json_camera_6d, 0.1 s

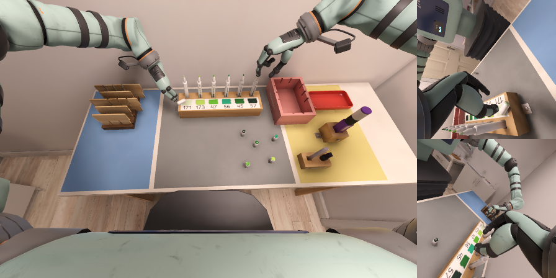R 162 -187 450, -16 51 85, -98 0 -19, 14, tips 13 20 104, 13 58 105, 5 36 62. L -127 -155 559, 28 26 92, -50 -78 37, 15, tips 13 -20 104, 12 -59 105, 6 -36 62. Base. Head 0 57. Camera 552, 0 -43 -90
{"right": {"position": [0.162, -0.187, 0.450], "rotation": [0.091, 0.863, -0.497, -0.983, -0.003, -0.185], "gripper": 0.014, "thumb": [0.013, 0.020, 0.104], "index": [0.013, 0.058, 0.105], "middle": [0.005, 0.036, 0.062]}, "left": {"position": [-0.127, -0.155, 0.559], "rotation": [-0.819, 0.567, 0.089, -0.501, -0.782, 0.371], "gripper": 0.015, "thumb": [0.013, -0.020, 0.104], "index": [0.012, -0.059, 0.105], "middle": [0.006, -0.036, 0.062]}, "base": [0.000, 0.000, 0.000], "head": [0.000, 0.999]}

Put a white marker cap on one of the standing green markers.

{"right": {"position": [0.211, -0.171, 0.441], "rotation": [0.097, 0.866, -0.491, -0.984, 0.011, -0.176], "gripper": 0.015, "thumb": [0.013, 0.021, 0.104], "index": [0.013, 0.058, 0.105], "middle": [0.005, 0.036, 0.062]}, "left": {"position": [-0.107, -0.158, 0.575], "rotation": [-0.805, 0.587, 0.087, -0.531, -0.778, 0.337], "gripper": 0.014, "thumb": [0.013, -0.021, 0.104], "index": [0.012, -0.059, 0.105], "middle": [0.005, -0.036, 0.062]}, "base": [0.000, 0.000, 0.000], "head": [0.000, 0.998]}
